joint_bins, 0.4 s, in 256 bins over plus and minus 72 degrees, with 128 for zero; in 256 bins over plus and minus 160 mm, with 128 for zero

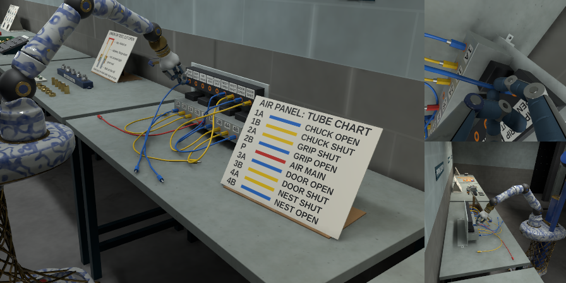R joints -5 38 4 79 -13 33 17, 724 76 191, 51 -1 -86, 86 0 51, 15, tips 0 28 102, 8 2 144, -9 2 144. Torso joints 564. Base. Camera -236 -1452 609, 56 75 -36, 81 -59 2

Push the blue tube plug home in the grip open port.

128 129 128 127 128 129 128 34 128 128 128 127 129 128 129 129 128 128 128 128 128
